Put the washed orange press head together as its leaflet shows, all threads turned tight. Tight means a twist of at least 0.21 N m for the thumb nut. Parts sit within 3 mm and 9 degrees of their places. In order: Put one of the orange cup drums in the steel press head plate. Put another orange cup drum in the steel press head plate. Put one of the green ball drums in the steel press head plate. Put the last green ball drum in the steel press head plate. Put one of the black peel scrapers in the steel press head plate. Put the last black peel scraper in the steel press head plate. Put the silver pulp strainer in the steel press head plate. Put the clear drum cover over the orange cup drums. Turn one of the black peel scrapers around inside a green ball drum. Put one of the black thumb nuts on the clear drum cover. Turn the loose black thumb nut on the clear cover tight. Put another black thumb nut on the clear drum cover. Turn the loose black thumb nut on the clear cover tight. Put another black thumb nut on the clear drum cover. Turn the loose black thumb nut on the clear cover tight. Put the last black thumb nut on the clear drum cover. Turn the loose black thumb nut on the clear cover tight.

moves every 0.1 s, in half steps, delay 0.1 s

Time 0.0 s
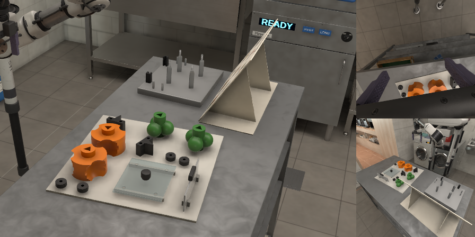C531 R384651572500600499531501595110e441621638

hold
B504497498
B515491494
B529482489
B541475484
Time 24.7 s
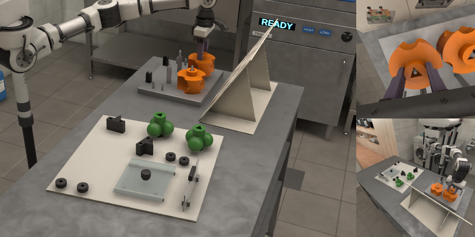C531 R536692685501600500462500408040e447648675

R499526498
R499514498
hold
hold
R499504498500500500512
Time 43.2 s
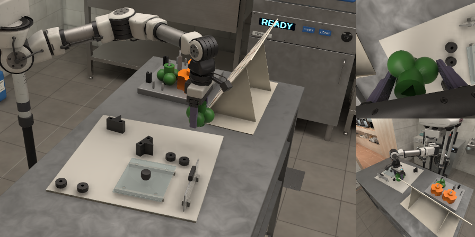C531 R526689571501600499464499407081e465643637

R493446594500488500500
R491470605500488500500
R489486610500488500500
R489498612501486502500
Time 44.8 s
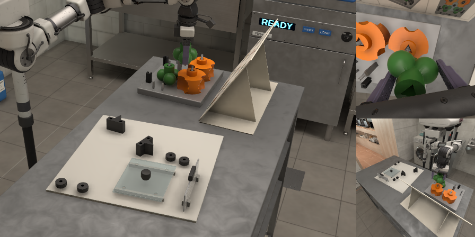C531 R518680660501600499500499400081e433639685

R489500612500486500500
R490500608500486500500
R492500601502488499500
R493500581502490499500
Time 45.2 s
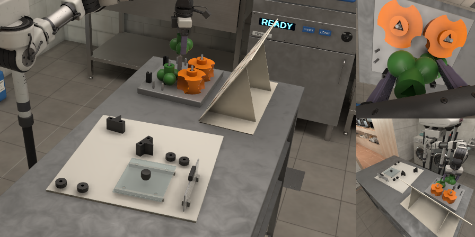C531 R516681682501600499510499401081e427640690

R495500557
R498500530501496502500
R500500511
R500500500500500500500
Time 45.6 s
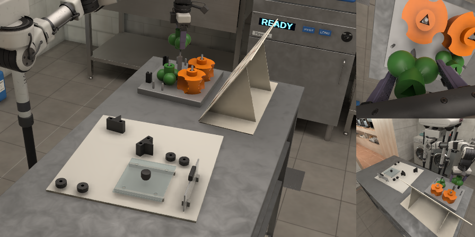C531 R515681693500600499514499401081e426641691

hold
hold
R501506497
R505512496502502499500
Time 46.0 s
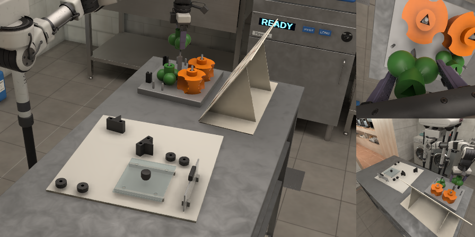C531 R515681693501600499514499401081e426641691

R503518497
R501520497
R500528500
R500536500
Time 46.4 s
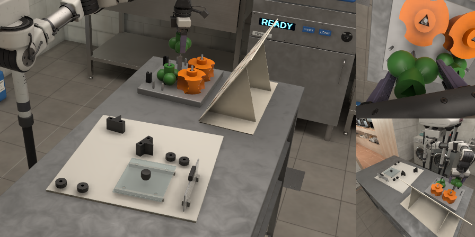C531 R516685692501600500513500401081e426642691

R500544500
R500546500
R500546500
R500546500
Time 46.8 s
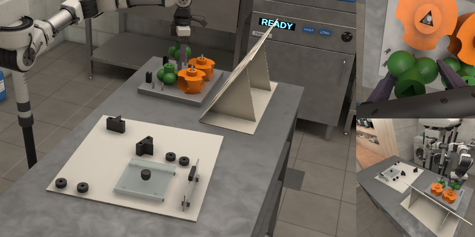C531 R516694692501600500513500401081e425646693

R500548500
R500546500
R500538500
R500524500e503520503
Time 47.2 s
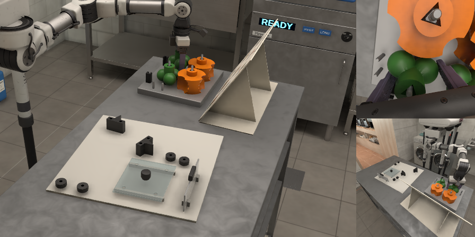C531 R516704692501600500513500401081e425651694

R500512500
hold
hold
R500502500500500500512
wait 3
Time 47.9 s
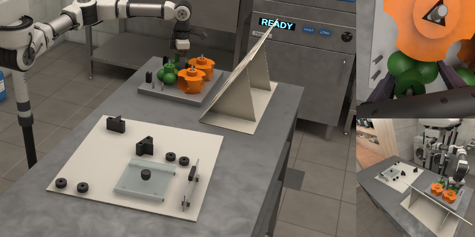C531 R516707692501600500513500401081e425654694

hold
hold
R500494500
R500474500
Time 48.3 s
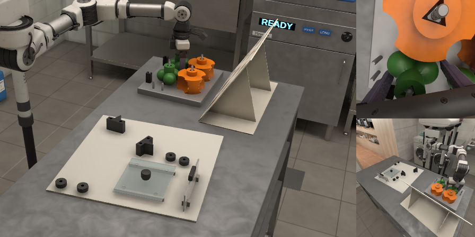C531 R516707692501600500513500401093e425654694

R500446500
R500416500
R498398494500498500500
R489396474501492502500
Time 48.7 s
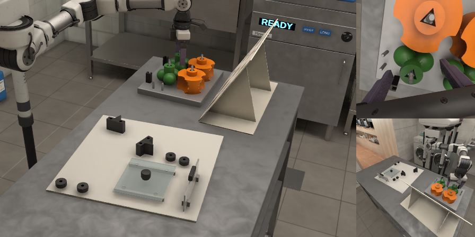C531 R516694692501600500513500401093e425649693

R474410452501486502497
R460442425500480500500
R451474409498474501500
R445504401498472501497
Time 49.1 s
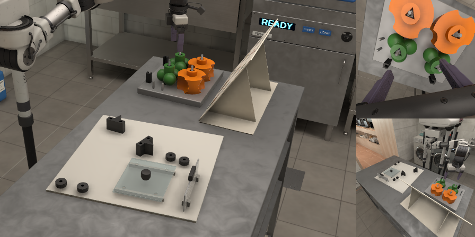C531 R510679681501600501524500403090e422639692

R446518398498472501497
R446526398498470501500
R446528398499470503500
R446528398499472503500
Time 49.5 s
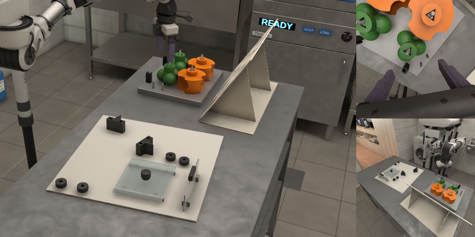C531 R499682660501600500544500410087e416637695

R446528398498472501497
R445528399500470500500
R445528399500470500500
R446528398498472501500
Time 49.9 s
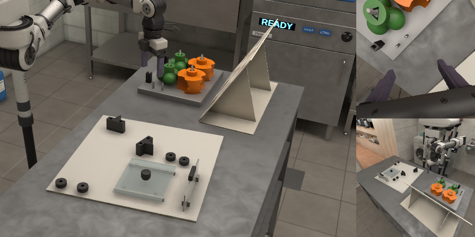C531 R488688639500600501561500421084e415635694

R447526400498472501496e526496484
R447526400498472501500e541518483
R447526400498472501500e546520481
R447526400498472501500e551502469
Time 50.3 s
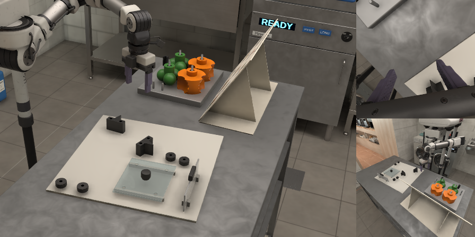C531 R477693619500600500576500435080e421634691

R447526400500472500497e552484460
R448526402500472500500e561502457
R452524409500474500500e565516456
R462518429498480501500e552514460
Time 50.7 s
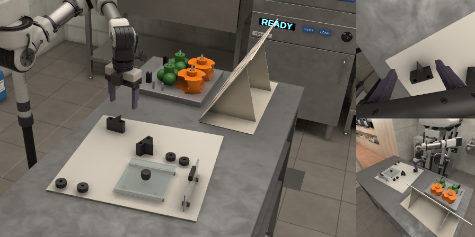C531 R466699598500600500587500451077e432633684

R474514452499486503500e534502471
R485506476e517498483
R495502491500496500500e506500494
Re500502500
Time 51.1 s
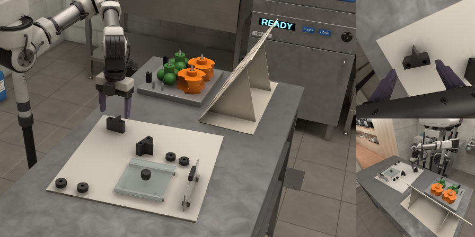C531 R462701589499600500591501459077e440635677

hold
R502502499
R504514499497500499500
R504528499
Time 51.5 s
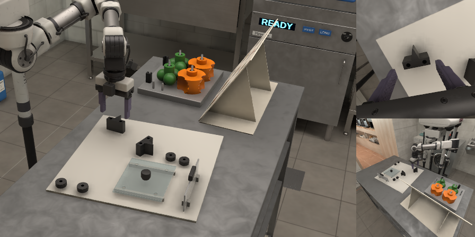C531 R462701589500600500591500459077e440635677

R503538501
R502540499
R500536500
R500528500
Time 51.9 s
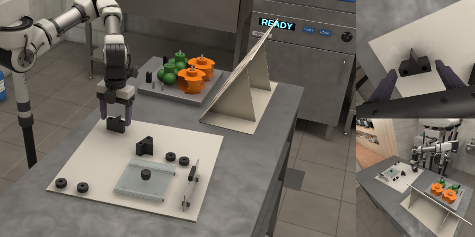C531 R462709589500600499591499459077e441638678

R500516500
R500506500
hold
R500500500500500500460
R500500500500500500460
